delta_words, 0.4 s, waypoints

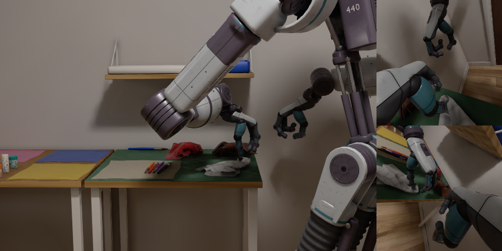R 387 353 2067, 0 100 0, -74 -1 67, 11, tips 24 35 133, 26 81 136, 9 54 93. L 217 386 2039, 7 99 7, -72 10 -68, 44, tips 21 -26 153, 30 -91 154, 6 -91 154. Base. Camera 1202, 0 14 99, 100 1 0

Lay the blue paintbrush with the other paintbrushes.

R right 0 tipaway 0t500499500i500500500m500500500 L left 32 up 36 near 5 tipnear 1 ccw 7 tipleft 1 open 33t500519500i500482500m500482500 B500500500
